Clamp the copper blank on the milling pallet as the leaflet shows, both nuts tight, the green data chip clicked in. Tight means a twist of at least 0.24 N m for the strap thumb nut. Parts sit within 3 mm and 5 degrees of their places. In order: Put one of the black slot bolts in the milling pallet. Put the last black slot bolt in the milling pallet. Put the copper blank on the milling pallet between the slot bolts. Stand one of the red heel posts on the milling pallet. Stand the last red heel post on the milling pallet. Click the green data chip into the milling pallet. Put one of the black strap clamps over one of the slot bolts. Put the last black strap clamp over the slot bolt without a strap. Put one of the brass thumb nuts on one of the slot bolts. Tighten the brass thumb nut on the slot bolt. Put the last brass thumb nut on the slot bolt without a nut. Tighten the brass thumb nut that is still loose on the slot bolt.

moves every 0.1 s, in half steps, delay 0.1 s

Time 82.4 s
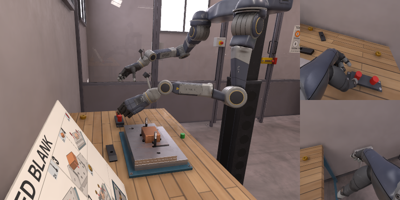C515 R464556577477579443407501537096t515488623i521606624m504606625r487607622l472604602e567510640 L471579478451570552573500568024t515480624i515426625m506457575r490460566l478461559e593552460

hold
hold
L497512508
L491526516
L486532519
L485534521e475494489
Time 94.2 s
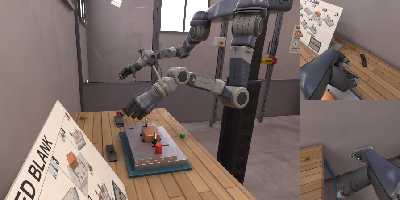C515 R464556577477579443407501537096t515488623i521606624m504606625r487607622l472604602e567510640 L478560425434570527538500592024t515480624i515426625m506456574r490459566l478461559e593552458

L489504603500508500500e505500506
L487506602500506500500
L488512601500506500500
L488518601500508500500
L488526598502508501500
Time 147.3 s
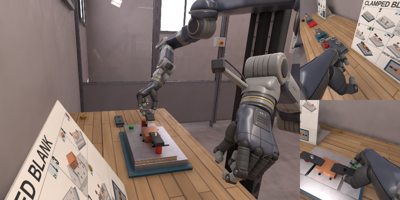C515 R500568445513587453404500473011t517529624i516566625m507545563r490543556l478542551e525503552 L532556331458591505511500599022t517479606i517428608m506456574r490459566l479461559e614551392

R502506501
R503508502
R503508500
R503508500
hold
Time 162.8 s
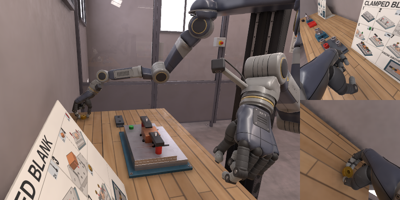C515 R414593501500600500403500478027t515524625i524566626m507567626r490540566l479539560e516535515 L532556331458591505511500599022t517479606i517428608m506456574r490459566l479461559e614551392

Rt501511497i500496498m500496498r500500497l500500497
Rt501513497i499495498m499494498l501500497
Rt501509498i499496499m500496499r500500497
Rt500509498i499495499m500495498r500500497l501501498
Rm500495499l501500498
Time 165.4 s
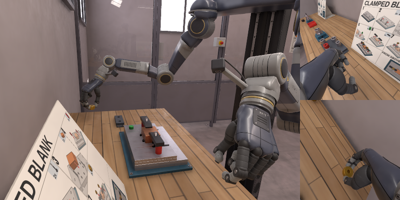C515 R431574489499600500428499431025t515526624i524566625m507566625r490543556l478542551e523537519 L532556331458591505511500599022t517479606i517428608m506456574r490459566l479461559e614551392

R542462469500464500500
R544464470498464499500e495492511
R544466470498464499500e495490511
R544470470500464500500
R545474469500464500500
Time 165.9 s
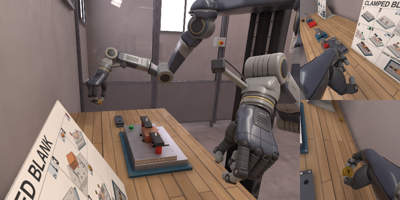C515 R441565482500600500453500412025t515526624i524566625m507566625r490543556l478542551e523536521 L532556331458591505511500599022t517479606i517428608m506456574r490459566l479461559e614551392

R546476467498464499500
R546478467500464497500
R548482468501464498500
R549486467500464500500
R550488465500464500500t502513496
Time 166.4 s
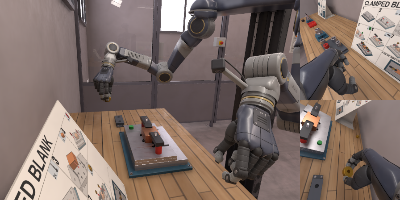C515 R453559473500600500486500401025t515526624i524566625m507566625r490543556l478542551e521535521 L532556331458591505511500599022t517479606i517428608m506456574r490459566l479461559e614551392

R550490465500464500500
R550494465500464500500e492498497
R552496466500464500500e492498497
R553496465498464499500e493498492
R552498463500464497500
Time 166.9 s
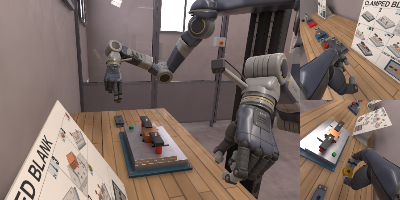C515 R467558463499600500520500402025t516526624i524566625m507566625r490543556l478542551e521536519 L532556331458591505511500599022t517479606i517428608m506456574r490459566l479461559e614551392

R552500463501464498500
R553500465500464500500
R553500465500464500500e487492498
R553500465500464500500e477480511
R550502465500464500500e473476510
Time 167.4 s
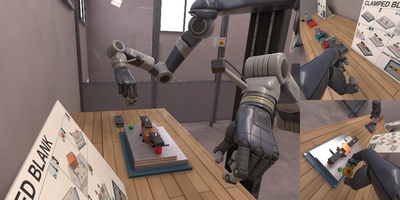C515 R481558453500600500553500415025t516526624i524566625m507566625r490543556l478542551e519535517 L532556331458591505511500599022t517479606i517428608m506456574r490459566l479461559e614551392

R550506465498464499500e478484496
R550510465498464499500e481490486
R548512468500466500500e478486489
R542514474500470500500e477486491
R531518481500478500500e487494488
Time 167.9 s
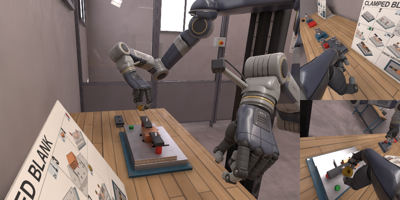C515 R494560444500600500578500438025t516526624i524566625m507566625r490543556l478542551e512531516 L532556331458591505511500599022t517479606i517428608m506456574r490459566l479461559e614551392

R519522487498486499500
R512518494
R506508499500498500500
hold
hold
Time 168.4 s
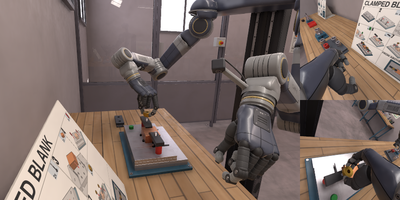C515 R499565440500600500585500448025t516526624i524566625m507566625r490543556l478542551e511531514 L532556331458591505511500599022t517479606i517428608m506456574r490459566l479461559e614551392

hold
R502504501
R500508503
R500510503
R500510503
R502510501
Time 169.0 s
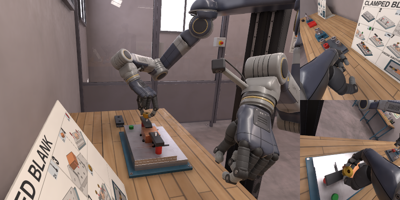C515 R498567441500600500585500448025t516526624i524566625m507566625r490543556l478542551e512531514 L532556331458591505511500599022t517479606i517428608m506456574r490459566l479461559e614551392

R503508500
R503504500
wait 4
R502500501
hold
R503500502
hold
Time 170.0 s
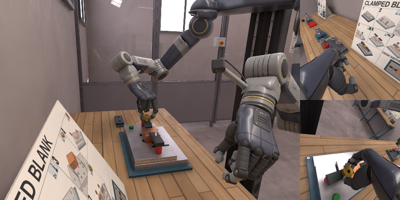C515 R498569441500600500585500448025t516526624i524566625m507566625r490543556l478542551e513532514 L532556331458591505511500599022t517479606i517428608m506456574r490459566l479461559e614551392

hold
hold
R502500501500530500500
R502500501500562500500
R503500502502588501500e584546527
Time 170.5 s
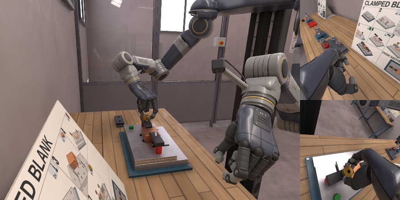C515 R498569441501600500576500435024t515526624i524566625m507566625r490543556l478542551e519536517 L532556331458591505511500599022t517479606i517428608m506456574r490459566l479461559e614551392

R503500502502604501500
R503500502500606500500
R503502502500602500500
R502500501502588501500e618540448
R500498500502570501500e565510489
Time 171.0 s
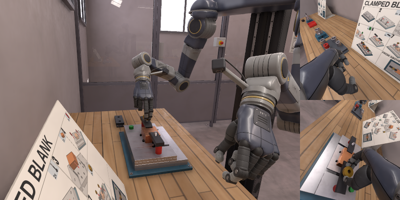C515 R499569441501600500493500400024t515526624i524565625m507566625r490543556l478542551e552550512 L532556331458591505511500599022t517479606i517428608m506456574r490459566l479461559e614551392

R500498500502560501500e502478561
R500500503500556500500e472462586
R503500502498564499500e475470561
R504500501500578500500e489490519
R504500501500586500500e500510483
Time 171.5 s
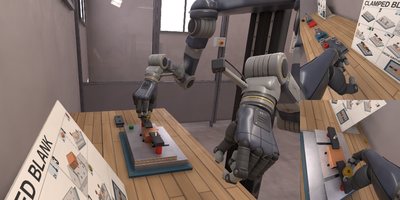C515 R498569441500600500437500423024t515526624i524566625m507566625r490543556l478542551e550544525 L532556331458591505511500599022t517479606i517428608m506456574r490459566l479461559e614551392

R503500500500592500500e489518457
R502498501500596500500e481524434
R500498500500590500500
R502498501500580500500
R504498501500572500500
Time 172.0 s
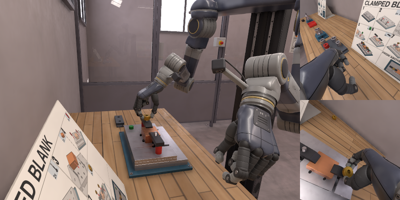C515 R498569441500600499400500495025t515526624i524565625m507566625r490543556l478542551e554551506 L532556331458591505511500599022t517479606i517428608m506456574r490459566l479461559e614551392

R503500502501570498500
R505500504501570498500e620488340
R506500502501558498500e596470362
R506500502501530498500t504513497m499493497
hold
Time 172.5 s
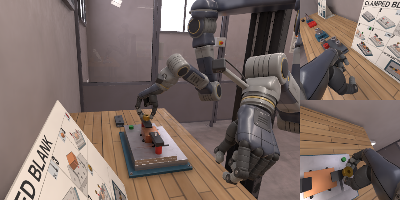C515 R498569440500600499414500551025t515526624i524566625m507566625r490543556l478542551e576549474 L532556331458591505511500599022t517479606i517428608m506456574r490459566l479461559e614551392

R502500504501502498500
hold
R503500502500500500500
hold
hold
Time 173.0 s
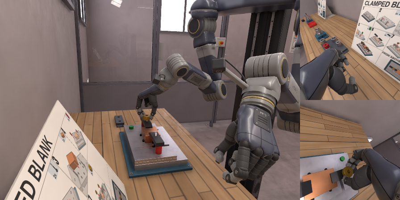C515 R498569441500600500415500552024t516526624i524566625m506566625r490543556l478542551e577549474 L532556331458591505511500599022t517479606i517428608m506456574r490459566l479461559e614551392

Rt501513497i499493498m500494498
hold
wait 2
R500500503t501508499i499496499m500497499e509496492
R500500503500498500500t500501500i500499500m500499500e513494489
R503500502500496500500t500499500i500501500m500501500e510496493
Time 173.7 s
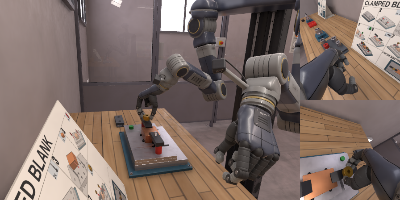C515 R498569441500600500415500552025t516526624i524566625m506566625r490543556l478542551e577549474 L532556331458591505511500599022t517479606i517428608m506456574r490459566l479461559e614551392

R503500502500490500500t500498500i500503500m500503500e508500503
R502502501500470500500t500497500i500504500m500504500e489512542
R502502504500450500500t500496500i500504500m500504500
R500498503500446500500t500498500e478514573
R499494502498448499500t500499500i500503500m500502500r500499501l500500501e527494520
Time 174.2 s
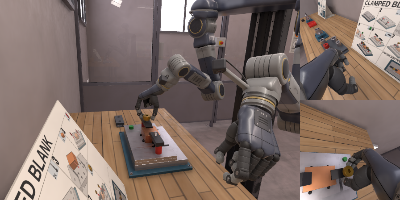C515 R499570441500600500405500532033t516522624i524570625m506570625r490543556l478542551e575551483 L533556331458590505511500599022t517479606i517428608m506456574r490459566l479461559e614551392

R502498501500450500500t500499500m500502500r500498504e556484494
R503500502502448501500r500499503l501498505
R503500502500432500500t499499500r500498506l500499503
R500500503500412500500r500499504l501497504
R499498504499402502500l501498503
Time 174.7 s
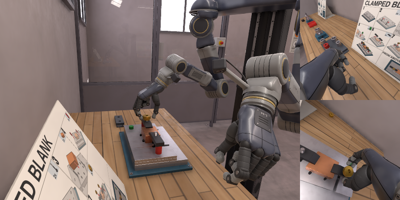C515 R499569441501600500402501479037t516521624i524573625m506573625r490541560l478540555e584549486 L533556331458590505511500599022t517479606i517428608m506456574r490459566l479461559e614551392

R499498504499398502500r500500502l501499503
R499498502499396502500r500500502
R500500500500396500500r500500502
R502500501500396500500r500500502l500500501
R503500502501396498500
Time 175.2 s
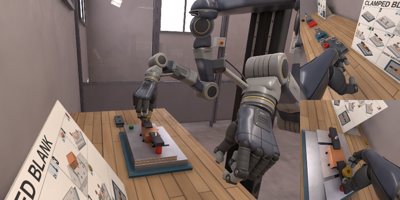C515 R498569441499600500470500405038t515520624i524573625m506573625r490540565l479539558e563553492 L532556331458591505511500599022t517479606i517428608m506456574r490459566l479461559e614551392

R502500504501396498500e375492542
R502500504501396498500
R502502507501396498500
R503500502501398498500e382460522
R503500502501412498500e390450528
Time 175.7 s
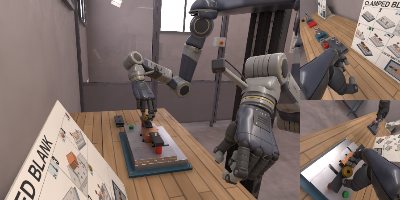C515 R498569441499600499563500422038t515520624i524573625m506573625r490540566l479538559e531547501 L532556331458591505511500599022t517479606i517428608m506456574r490459566l479461559e614551392

R502500504501430498500e407446529
R501500506501458498500
R502500504500484500500e476484505
hold
R502498501
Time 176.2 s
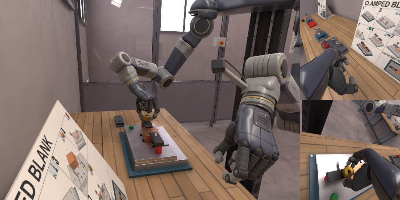C515 R498569441500600500590500457038t515520624i524573625m506573625r490540566l479538559e518539505 L532556331458591505511500599022t517479606i517428608m506456574r490459566l479461559e614551392

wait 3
R503498500
hold
hold
Rt500502500i500497500m500498500
R502500501500502500500t500505500i500495500m500496500e492494507
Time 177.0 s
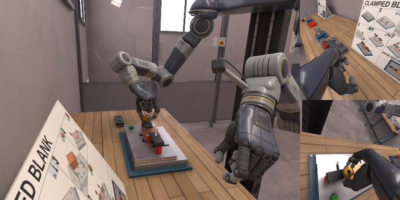C515 R498569441500600500590500457038t515520624i524573625m506573625r490540566l479538559e518539505 L532556331458591505511500599022t517479606i517428608m506456574r490459566l479461559e614551392

R502500501500504500500i500495500e491490513
R502498501500506500500t500504500i500495500m500496500e492492511
R502498501500508500500t500504500i500495500m500496500e497496510
R502498501500514500500t500499500i500494500m500496500e505500511
R502498501500534500500t500501500i500499500m501500500
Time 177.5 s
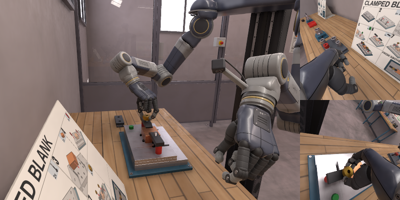C515 R498569441500600500588500452027t515525625i524566626m506567625r490540566l479538559e517538507 L532556331458591505511500599022t517479606i517428608m506456574r490459566l479461559e614551392

R502500501500554500500t501508498i499497499m500498499r500500499l500501500
R502500501500576500500t502516496i499495498m500496498r500500497l500501498
R502500501500594500500t502519495i499492497m500492497l501500497
R503500500499600502500r500500497l501501497
R503498500500600503500i498491498r500500497l501501498
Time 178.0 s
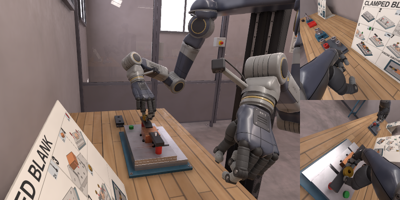C515 R498569441500600499539499408024t514527624i524565625m506567625r490540563l479539557e535547509 L532556331458591505511500599022t517479606i517428608m506456574r490459566l479461559e614551392

R503498500502598501500t503516496m499492497r500500497l500500498
R500498500500594500500r500500497l500500498
R500498500500596500500
R502500501502600501500i499491497r500501497l500501498
R503500502502600501500
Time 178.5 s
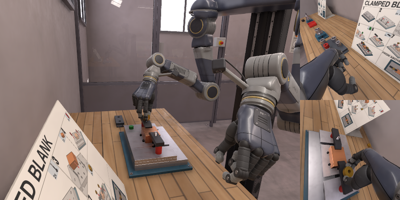C515 R498569441500600499449499414024t515527624i524565626m506567625r490540559l479540554e572552485 L532556331458591505511500599022t517479606i517428608m506456574r490459566l479461559e614551392

R503500502502600501500
R503500502503598500500r499501499l500501498e584438426
R503500502503598500500
R502502501502596501500
R503500500502594501500r500501499
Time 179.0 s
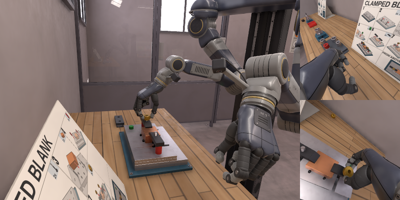C515 R498569441501600500400501492024t515527624i524565625m506567625r490542557l478541551e597536462 L532556331458591505511500599022t517479606i517428608m506456574r490459566l479461559e614551392

R503498500502586501500e501450431
R500500500502572501500e484480458
R500498503502548501500e480498480
hold
R500498503500504500500
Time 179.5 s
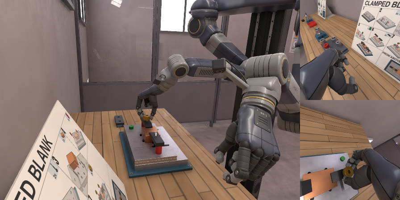C515 R498569441500600500415500552024t515527624i524565625m506567625r490543556l478541551e598525446 L532556331458591505511500599022t517479606i517428608m506456574r490459566l479461559e614551392

hold
Rm500493498
Rt501507498i499496499m500497499
Rt500499500i500501500m500500499
R502500504500496500500t500498500i500502500m500501500
R502500504500494500500t500498500i500503500m500503500
R502498501500480500500t500497500i500504500m500504500
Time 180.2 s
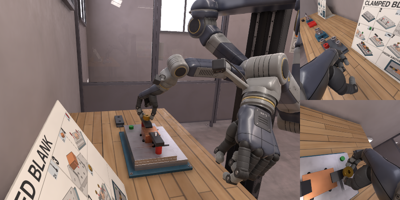C515 R498569441500600500414500551028t515525624i524567625m506568625r490543556l478541551e598525447 L532556331458591505511500599022t517479606i517428608m506456574r490459566l479461559e614551392

R500500503500456500500t500496500i500506500m500505500r500499502l500499501
R502502504500432500500m500503500r500499504l500499503
R502500504500412500500r500497505l501498506
R500500503500402500500i499501500r500499506l500500504
R499498502498400499500l500500502
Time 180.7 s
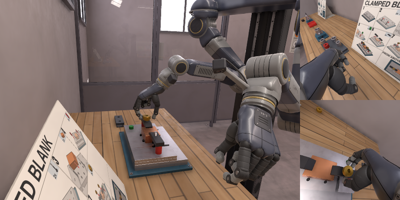C515 R499570441500600501401500486037t515521624i524573625m506573625r490540562l478540556e598536463 L533556331458590505511500599022t517479606i517428608m506456574r490459566l479461559e614551392

R500498500498398499500r500501503l500500502
R500498500498396499500r500500502e410562578
R500498500498396499500r500500502
R502500501498396499500l500500502
R502502504500396500500
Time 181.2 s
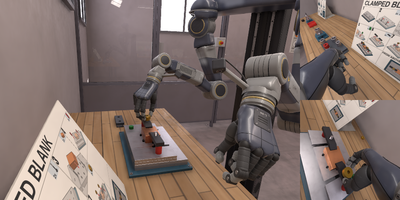C515 R498569440499600500447500415037t515521624i523573625m506573625r490540565l478540558e579550481 L532556331458591505511500599022t517479606i517428608m506456574r490459566l479461559e614551392

R504502505501398498500
R504502505500398497500l501499501e353486598
R504502505500396497500
R501502506502396497500
R500500503501398498500
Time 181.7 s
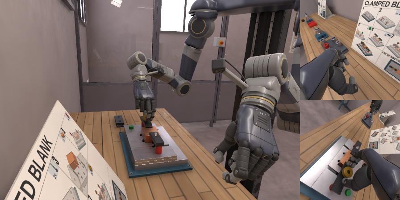C515 R498569441499600500550500414037t515521624i523573625m506573625r490540566l479539560e535547508 L532556331458591505511500599022t517479606i517428608m506456574r490459566l479461559e614551392

R502500501500408497500e384438516
R504500501500424497500e396430520
R502500504500450500500e426444513
R502500504500478500500
hold
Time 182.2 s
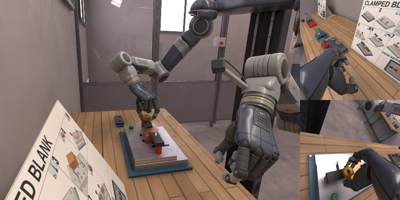C515 R498569441500600500590500457037t515521624i523573625m506573625r490540566l479539560e513534511 L532556331458591505511500599022t517479606i517428608m506456574r490459566l479461559e614551392

hold
hold
Rt500505500i500495500m501496500e495494504
hold
R502498501500502500500i500495500m500496500e491488508
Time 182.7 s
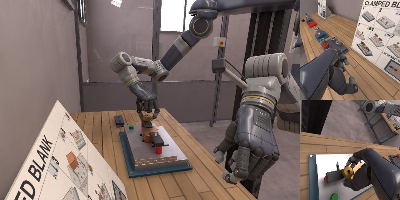C515 R498569441500600500590500456033t515523624i523571625m506571625r490540566l479539560e513533511 L532556331458591505511500599022t517479606i517428608m506456574r490459566l479461559e614551392

R502498501500506500500t500504500i500495500m500496500e493488510
R502500501500510500500t500499500i500495500m500496500e501496508
R503500500500516500500i500494500m500496500
R503500500500534500500t501506499i500498499m500499499l500500499
R502500501500554500500t502515497i499497499m500497499r500500497l500500498
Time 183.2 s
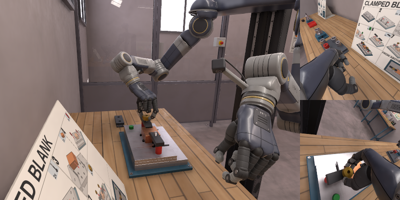C515 R498569441501600500585499447027t515523624i524564626m507566625r490540566l479539560e513532514 L532556331458591505511500599022t517479606i517428608m506456574r490459566l479461559e614551392

R500500503499576502500l501500497
R502500501500592500500t502512497i499496499r500500497
R504500501502600501500t502513497i499493498m499494498r500500497l501501497
R503500500502596501500t502514496i499491497m499492497r500500497
R500498500500568500500t502515496r500500497l500500498
